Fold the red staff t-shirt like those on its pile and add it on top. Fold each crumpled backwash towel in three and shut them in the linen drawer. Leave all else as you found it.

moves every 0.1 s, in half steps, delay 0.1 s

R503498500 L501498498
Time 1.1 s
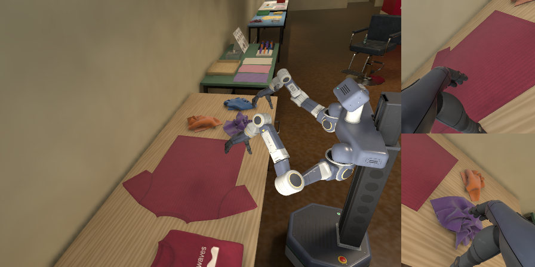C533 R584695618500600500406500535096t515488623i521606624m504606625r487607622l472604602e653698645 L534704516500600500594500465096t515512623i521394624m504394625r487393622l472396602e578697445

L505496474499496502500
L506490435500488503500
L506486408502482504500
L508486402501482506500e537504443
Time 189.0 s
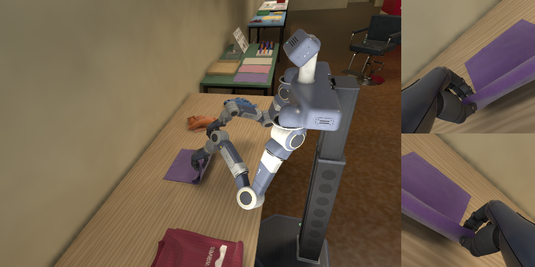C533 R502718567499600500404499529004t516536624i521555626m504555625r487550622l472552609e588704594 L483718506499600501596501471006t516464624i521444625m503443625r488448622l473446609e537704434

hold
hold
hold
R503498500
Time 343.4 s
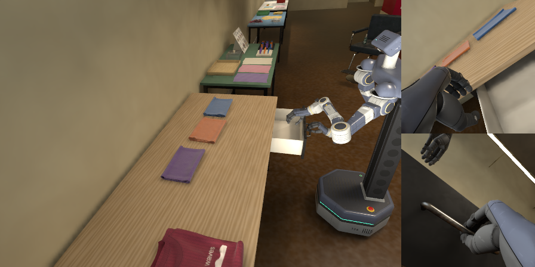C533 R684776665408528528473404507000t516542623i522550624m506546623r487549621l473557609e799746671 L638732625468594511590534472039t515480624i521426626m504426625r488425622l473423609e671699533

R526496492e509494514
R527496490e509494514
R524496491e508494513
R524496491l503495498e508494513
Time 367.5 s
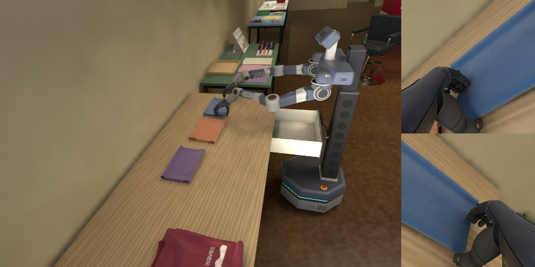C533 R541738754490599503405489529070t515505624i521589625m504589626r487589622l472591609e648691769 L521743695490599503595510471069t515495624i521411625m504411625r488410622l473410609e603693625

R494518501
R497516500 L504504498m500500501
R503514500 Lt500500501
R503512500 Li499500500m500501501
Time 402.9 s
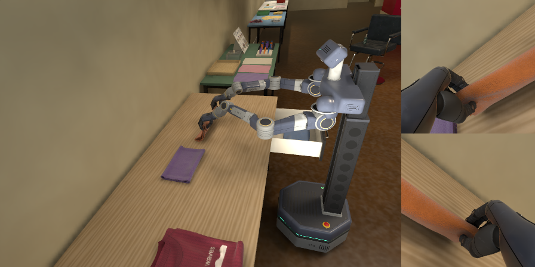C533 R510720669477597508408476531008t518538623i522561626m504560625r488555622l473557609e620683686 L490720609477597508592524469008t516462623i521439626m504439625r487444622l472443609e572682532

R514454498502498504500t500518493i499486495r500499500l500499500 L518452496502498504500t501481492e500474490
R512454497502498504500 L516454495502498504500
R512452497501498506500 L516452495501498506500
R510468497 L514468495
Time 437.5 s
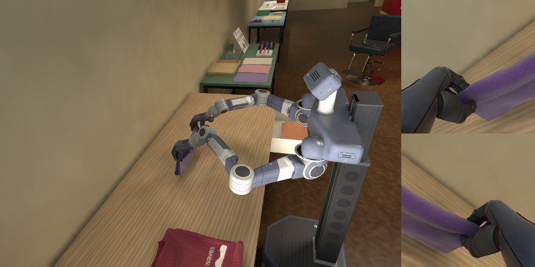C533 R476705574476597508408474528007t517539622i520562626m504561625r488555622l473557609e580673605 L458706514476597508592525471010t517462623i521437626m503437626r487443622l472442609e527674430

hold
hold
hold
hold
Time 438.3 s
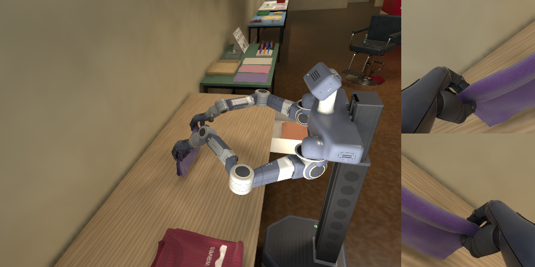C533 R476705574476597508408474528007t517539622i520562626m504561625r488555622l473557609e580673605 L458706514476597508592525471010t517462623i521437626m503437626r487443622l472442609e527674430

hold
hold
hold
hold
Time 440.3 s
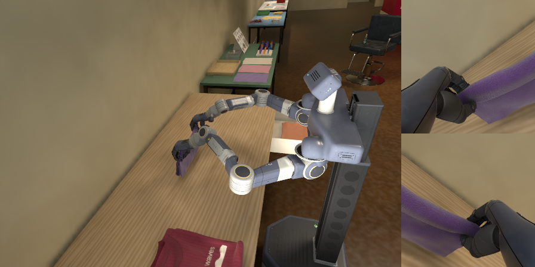C533 R477706575476597508408474528007t517539622i520562626m504561625r488555622l473557609e581673606 L458706514476597508592525471010t517462623i521437626m503437626r487443622l472442609e527674430

B491485500
B488479500
B486474501
L503496502499500502500 B484470501
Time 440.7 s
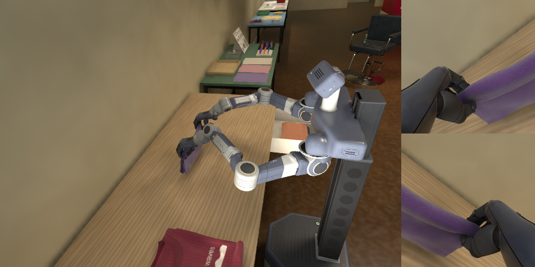C533 R483705580476597508408474528007t517539622i520562626m504561625r488555622l473557609e586673611 L465706520476597508592525471010t517462623i521437626m503437626r487443622l472442609e533674435

B481465500
B479461500
B477457501
B474454501
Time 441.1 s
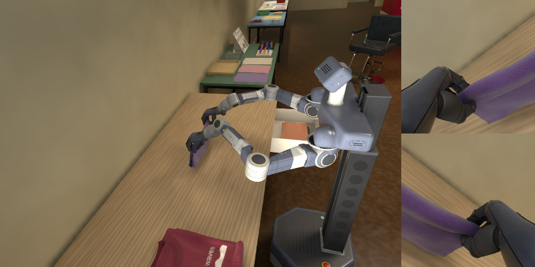C533 R496705593476597508408474528007t517539622i520562626m504561625r488555622l473557609e598673622 L477706532476597507592526471010t517462623i521437626m503437626r487443622l472442609e545674447

B472450501
R504498501 B471447501
B470445501
B468443501
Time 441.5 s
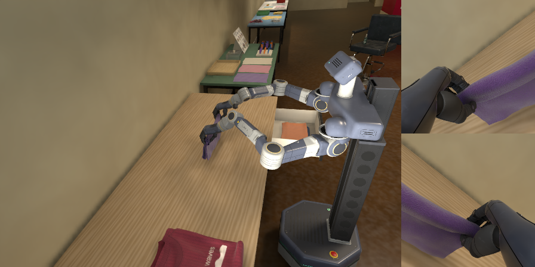C533 R515705610475597508407474528007t517539622i520562626m504561625r488555622l473557609e616673639 L496705549476597507592526472010t517462623i521437626m503437626r487443622l472442609e564674463

B467440501
B467438501
B466437501
B465437501
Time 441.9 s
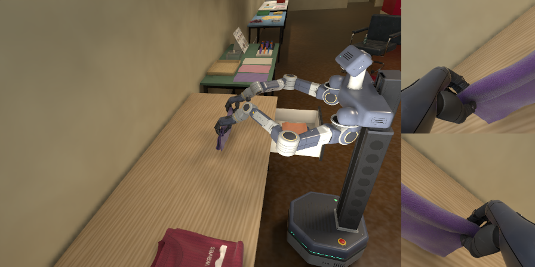C533 R537705630475597507407474527007t517539622i520562626m504561625r488555622l473557609e637673660 L518705569475597507593526472010t517462623i521437626m503437626r487443622l472442609e586674484

B465436501
B465436501
B465437501
B465438500
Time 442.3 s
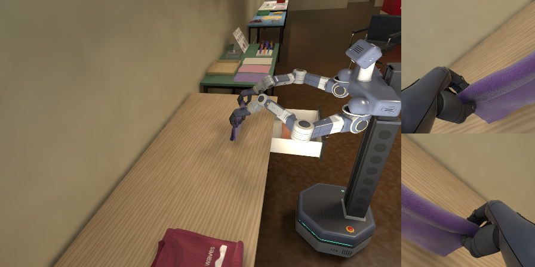C533 R560705652475597507407474527007t517539622i520562626m504561625r488555622l473557609e660673682 L542705591475597507593526472010t517462623i521437626m503437626r487443622l472442609e609674506

B466438500
B467440501
B468442501
B470445501
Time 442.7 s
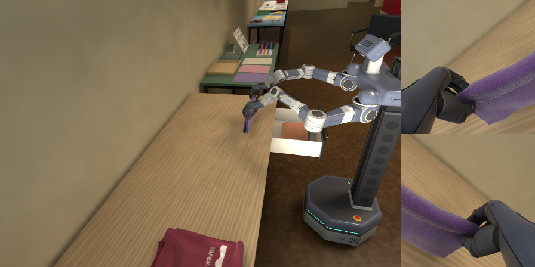C533 R582705673475597507407474527007t517539622i520562626m504561625r488555622l473557609e683674703 L564705612475597507593526472010t517462623i521437626m503437626r487443622l472442609e632674527

B472447501
B473450501
L501500498 B474454501
B476458501
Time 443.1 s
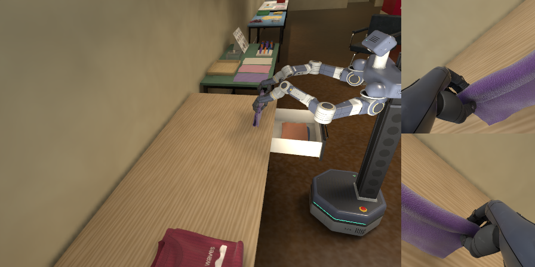C533 R600706691475597507407474527007t517539622i520562626m504561625r488555622l473557609e701674721 L583706630475597507593525473010t516462623i521437626m503437626r487443622l472442609e651674545

B479462500
B481466500
B484470501
B486474501
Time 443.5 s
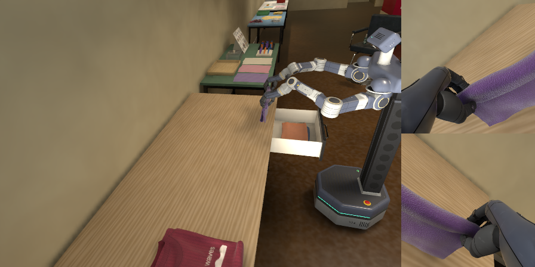C533 R614706704475597507407474527007t517539622i520562626m504561625r488555622l473557609e716674735 L596706643475597507593526473010t516462623i521437626m503437626r487443622l472442609e665674559

B489479500
B491485500
B494490500
B497494500
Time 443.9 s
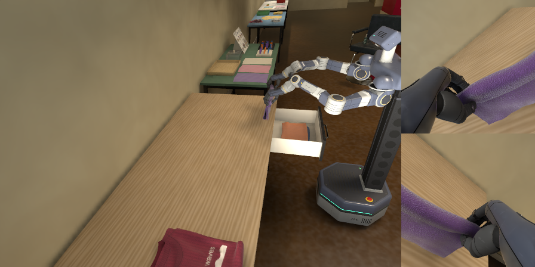C533 R621706710475597507407474527007t517539622i520562626m504561625r488555622l473557609e723674742 L603705649475597507593526473010t516462623i521437626m503437626r487443622l472442609e673674566

hold
hold
hold
hold
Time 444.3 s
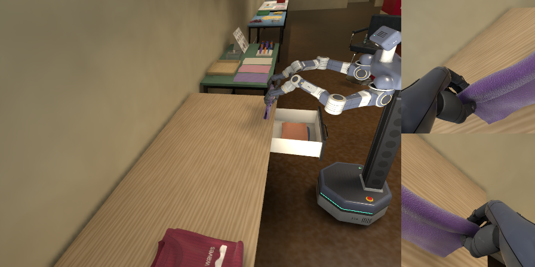C533 R621706711475597507407474527007t517539622i520562626m504561625r488555622l473557609e724674744 L603706650475597507593525473010t516462623i521437626m503437626r487443622l472442609e675674568

hold
hold
hold
hold
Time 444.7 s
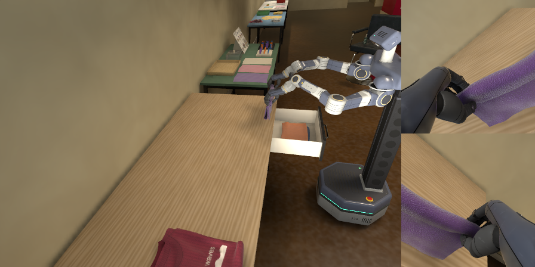C533 R621705711475597507407474527007t517539622i520562626m504561625r488555622l473557609e724673744 L604706650475597507593526473010t516462623i521437626m503437626r487443622l472442609e675674567

hold
R538502496500500497500 L537502497500500497500
R573506492498502496500 L570506493498502496500
R588506493498502496500e539500534 L583506492498502496500e510498473
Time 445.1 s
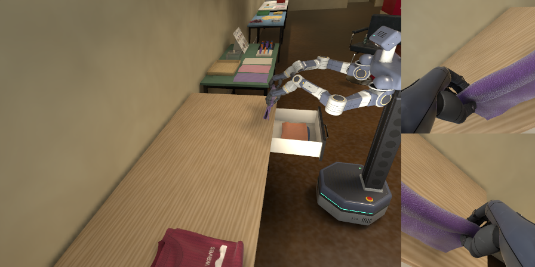C533 R626706710477597507407476527007t517539622i520562626m504561625r488555622l473557609e726674745 L608706649477597507593524473010t516462623i521437626m503437626r487443622l472442609e675674566

R588508493498502493500t500516494e537494530 L583506492499500494500i499514495e511494476
R586510492498502493500e535496526 L582508491499500494500e510496480
R584510490498502493500r500499500 L579510491498502493500e508500483
R578512486499502492500 L574512488497502490500e508502483
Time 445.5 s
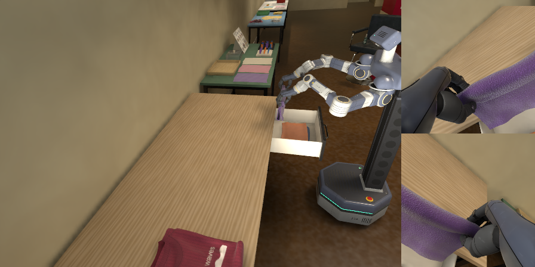C533 R645708708480598506406479529007t517539622i520562626m504561625r488555622l473557609e735673752 L626708648480598506594521472010t516462623i521437626m503437626r487443622l472442609e677673560

R573516482497500490500 L572514481497500490500e509502482
R570516480497500490500 L570516480497500490500e509504482
R568516479498500489500 L568516479497500490500t501481492e510500480
R568516479498500489500 L568516479497500490500
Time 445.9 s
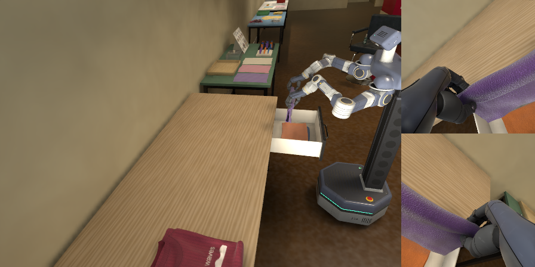C533 R661712704486599504406485529008t517539622i520562626m504561625r488554622l473557609e741674756 L642712644487599505595514471010t516462623i521438625m503438626r487443622l472442609e679674555

R567514480497500490500m501493498 L568516479497500490500r500501500
R567516480496500489500 L567516480497500490500
R566518479496500489500e512502507 L564516481496500489500e507498488
R555522483497500490500i500486495 L555522483496500489500
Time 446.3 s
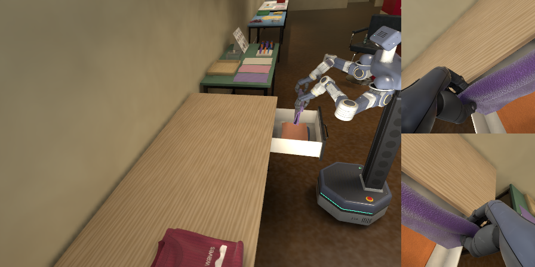C533 R675716700493600502405493530008t517538623i520561625m504560625r488554622l473557609e745675758 L657715639493600503595507471010t516463623i521438625m503438625r487443622l472442609e682675551

R544528488498500489500 L544530485496500489500
R538532489497500488500 L538534489496500489500
R537534487496500489500t500518493l500499500 L537534487497500490500
R538534489497500490500 L538532489497500490500
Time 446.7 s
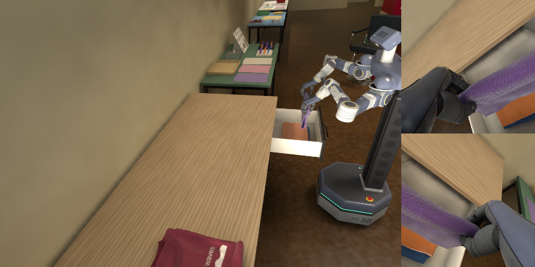C533 R685722697501600499405501530008t517538623i521561625m504560625r488554622l473557609e747677759 L667722636501600500596499471010t516463624i521438625m503438625r487444622l472442609e682676550

R538532489497500490500 L536532489496500489500
R525536493497500490500e502512501 L525536493497500490500e503516500
R510540497497500490500r500499500 L512540497497500490500e501514496
R504540498499500492500i499486496 L506540499499500492500
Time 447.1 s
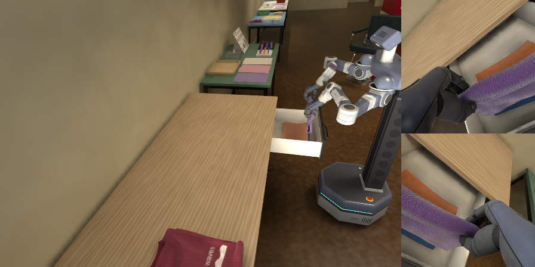C533 R692730695508600497405509530008t517538623i521561625m504560625r488554622l473556609e748681759 L673730634508600498595492471010t516463624i521439625m503438625r487444622l472442609e683680549

R505540496498498493500 L504540498498500493500
R506540499498500493500m500493498 L505540496498500493500
R506536499498500493500t500520492i499486495l500499500 L506536499498500493500
R504522498r500499500 L504522498
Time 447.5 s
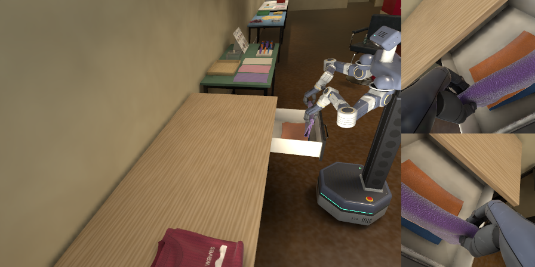C533 R693739694514599496406515529008t517537624i521559626m504559625r488553622l473556609e748685759 L674739634514599496595486471010t516463624i521439625m503438625r487444622l472442609e683685549

Ri499486495
hold
hold
hold
